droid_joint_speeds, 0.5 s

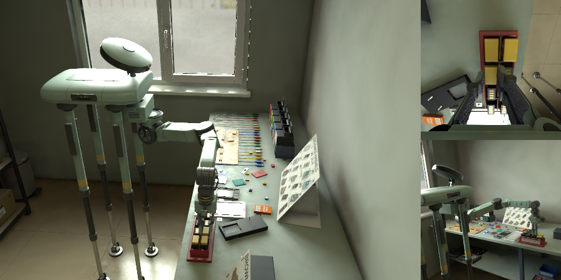R joints 25 105 98 67 73 89 0, 553 -542 869, 0 0 -100, -100 2 0, 24. Torso joints 609. Base. Camera 639 -1603 1809, -6 89 -46, 100 6 0

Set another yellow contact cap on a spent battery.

[0.00, 0.00, 0.00, 0.00, 0.00, 0.00, 0.00, 0.71, 0.000, 0.000, 0.000, 0.000]
